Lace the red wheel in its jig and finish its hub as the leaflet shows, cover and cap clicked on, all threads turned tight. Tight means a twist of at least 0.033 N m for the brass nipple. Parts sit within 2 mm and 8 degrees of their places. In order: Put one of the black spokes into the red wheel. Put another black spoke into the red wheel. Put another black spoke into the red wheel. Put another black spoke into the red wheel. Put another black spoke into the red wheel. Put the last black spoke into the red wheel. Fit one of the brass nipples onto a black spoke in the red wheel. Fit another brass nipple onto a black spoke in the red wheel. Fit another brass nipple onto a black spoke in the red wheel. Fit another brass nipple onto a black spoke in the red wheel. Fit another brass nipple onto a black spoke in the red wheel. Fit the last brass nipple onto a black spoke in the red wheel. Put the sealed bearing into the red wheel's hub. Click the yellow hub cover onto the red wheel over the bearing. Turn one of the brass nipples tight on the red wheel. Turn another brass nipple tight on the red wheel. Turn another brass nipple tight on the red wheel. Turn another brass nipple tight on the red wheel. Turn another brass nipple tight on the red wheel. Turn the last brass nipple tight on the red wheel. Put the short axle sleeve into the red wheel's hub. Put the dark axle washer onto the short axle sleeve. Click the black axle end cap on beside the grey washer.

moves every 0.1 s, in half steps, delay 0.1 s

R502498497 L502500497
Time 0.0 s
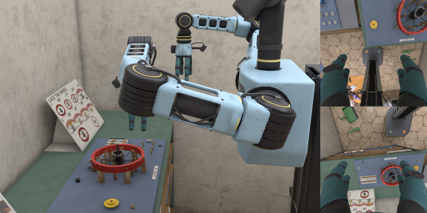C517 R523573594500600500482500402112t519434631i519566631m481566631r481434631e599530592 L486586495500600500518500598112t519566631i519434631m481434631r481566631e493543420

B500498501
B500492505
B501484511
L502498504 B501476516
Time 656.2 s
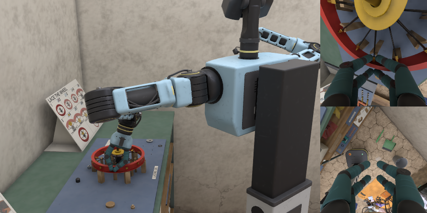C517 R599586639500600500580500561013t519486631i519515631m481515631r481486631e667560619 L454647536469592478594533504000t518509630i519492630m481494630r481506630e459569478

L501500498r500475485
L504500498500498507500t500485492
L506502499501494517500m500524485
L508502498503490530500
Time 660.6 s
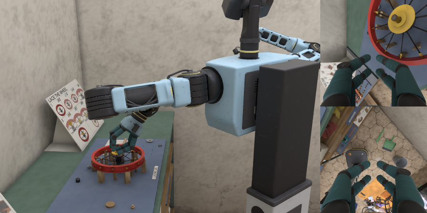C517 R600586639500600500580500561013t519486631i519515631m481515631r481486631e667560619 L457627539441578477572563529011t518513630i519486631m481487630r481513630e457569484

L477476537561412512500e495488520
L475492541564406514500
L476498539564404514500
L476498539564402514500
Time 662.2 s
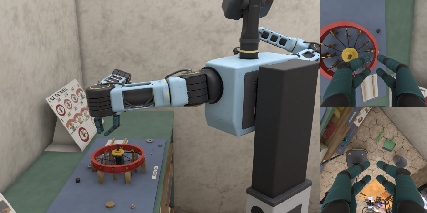C517 R599586640500600500580500561013t519486631i519515631m481515631r481486631e668560619 L441623567467594490406468506013t518515631i519486631m481485631r481514631e456570496

L480500537548394502500
L480504537548394499500
L481522531542410500500e501510510
L486550522532432501500
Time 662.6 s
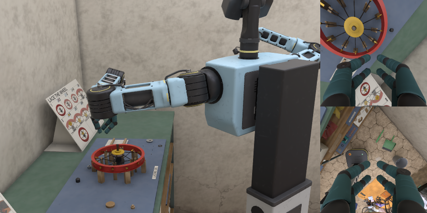C517 R599586640500600500580500561013t519486631i519515631m481515631r481486631e668560619 L437623574472596497423475441013t518515631i519486631m481485631r481514631e456573499

L493570512521458501500
L497578505
L498570499
L499556497
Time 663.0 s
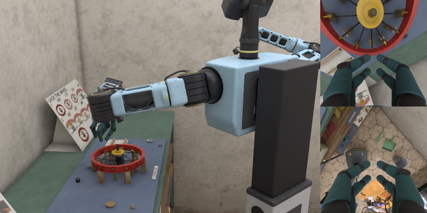C517 R599586640500600500580500561013t519486631i519515631m481515631r481486631e668560619 L436635577472596501440483422013t518515631i519486631m481485631r481514631e456576500

L499542497
L497534498
L499526497
hold
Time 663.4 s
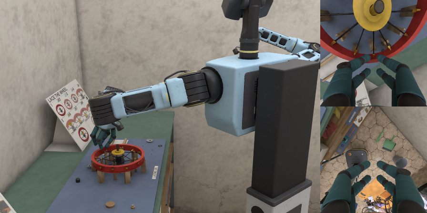C517 R599586640500600500580500561013t519486631i519515631m481515631r481486631e668560619 L435643577472596501440483422013t518515631i519486631m481485631r481514631e457579500

hold
L499500497
hold
hold
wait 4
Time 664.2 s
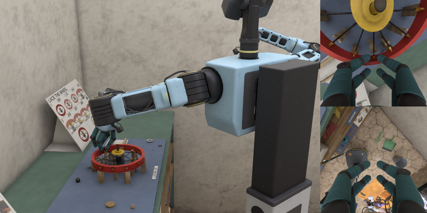C517 R599586640500600500580500561013t519486631i519515631m481515631r481486631e668560619 L435644577472596501440483422013t518515631i519486631m481485631r481514631e457579500

hold
L499502497503498499500
L498504496505496496500
L496510495509494494500
L494512494512494491500t500499500i500501500m500502500r500499500
L494512494515494491500t500496499i500506498m500506498r500494498
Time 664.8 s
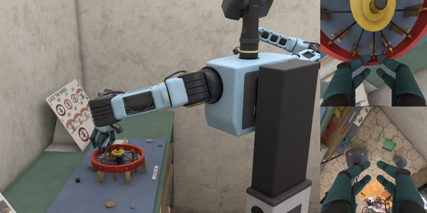C517 R599586640500600500580500561013t519486631i519515631m481515631r481486631e668560619 L434645576475597504442489419012t518514631i519486631m481486631r481514631e457580499

L494510494518494490500t500499500i500501500m500502500r500499500
L496506495515496491500t500499500
L499504497511496493500r500501501
L498502499m500499500
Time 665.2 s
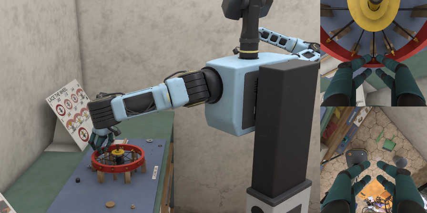C517 R599586639500600500580500561013t519486631i519515631m481515631r481486631e668560619 L433647576479597512444498417009t518513631i519488631m481488631r481512631e457580495

L497502501
hold
L500500500
hold
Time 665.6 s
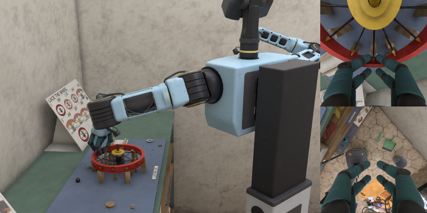C517 R599586639500600500580500561013t519486631i519515631m481515631r481486631e667560619 L433647576480597513445500417009t518513631i519487631m481487631r481513631e457580495

Li500501500r500499500
Lt500497499i500505498m500505498r500494498
Lt500498500i500502500m500502500r500498500
Lt500497499i500504499m500504499r500495498
Lt500501501i500499501m500498501r500501501
Lt500500501i500500501m500500501
Lm500499501r500502501
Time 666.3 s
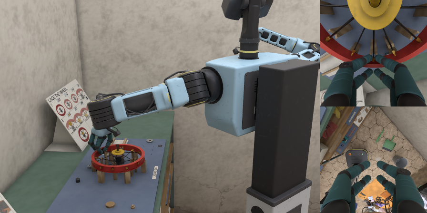C517 R599586640500600500580500561013t519486631i519515631m481515631r481486631e667560619 L433647576480597513445500417005t518511631i519490631m481490630r481509631e457580495

Lt500499500
hold
hold
Lt500494500i500506500m500505500r500495500
hold
